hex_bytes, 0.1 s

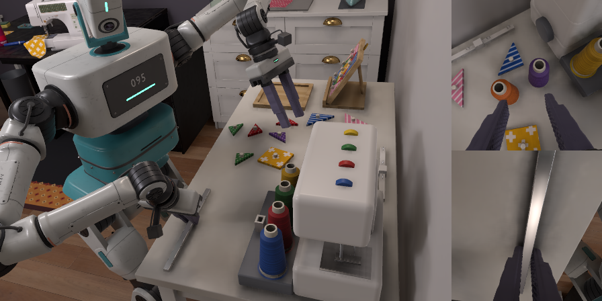R -162 685 719, 15 87 48, -95 0 31, 13. L 114 522 887, 32 91 -27, -65 0 -76, 53. Base. Camera 703, -6 56 82, 99 11 0

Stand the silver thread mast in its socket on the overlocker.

7BA801786800800800FFF800800800800800800968800800800
